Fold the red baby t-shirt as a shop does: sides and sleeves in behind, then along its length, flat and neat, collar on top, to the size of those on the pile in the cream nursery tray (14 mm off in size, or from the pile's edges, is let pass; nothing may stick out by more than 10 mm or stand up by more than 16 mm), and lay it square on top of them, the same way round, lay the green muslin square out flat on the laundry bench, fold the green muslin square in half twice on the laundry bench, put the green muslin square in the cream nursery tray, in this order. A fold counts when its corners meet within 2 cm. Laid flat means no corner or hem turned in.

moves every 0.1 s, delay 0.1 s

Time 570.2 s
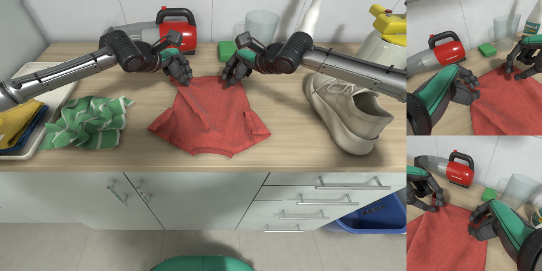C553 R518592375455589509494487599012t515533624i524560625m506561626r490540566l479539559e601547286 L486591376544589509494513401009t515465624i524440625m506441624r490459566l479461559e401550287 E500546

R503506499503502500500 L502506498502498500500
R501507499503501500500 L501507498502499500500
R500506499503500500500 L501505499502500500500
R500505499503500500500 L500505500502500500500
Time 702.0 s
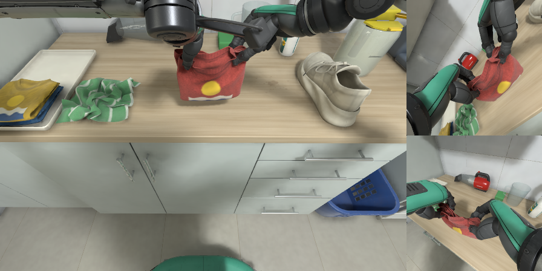C552 R517555347443582493479494598003t516539623i523558625m506558624r490543556l478542551e615525272 L491557346484595527483524405003t516461623i524442625m505443625r490457556l478459551e410517294 E500546

R500488496 L500490496
R500489496 L500490497
R501491497 L500491497
R501493498 L500493498
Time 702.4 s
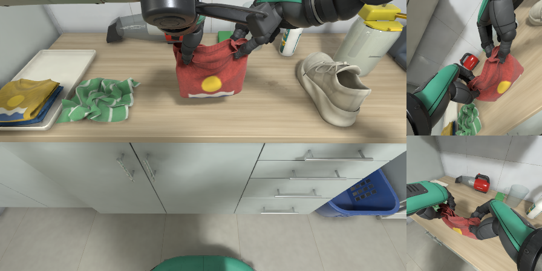C552 R517550345443582493480494598003t516539623i523558625m506558624r490543556l478542551e616524272 L491553345484595527483524405003t516461623i524442625m505443625r490457556l478459551e410515294 E500546

R500495499 L500496499
hold
hold
hold
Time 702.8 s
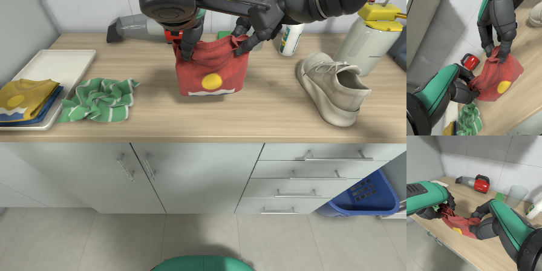C552 R517549345443582493479494598003t516539623i523558625m506558624r490543556l478542551e616524271 L491551345484595527483524405003t516461623i524442625m505443625r490457556l478459551e410515294 E500546

hold
hold
hold
hold
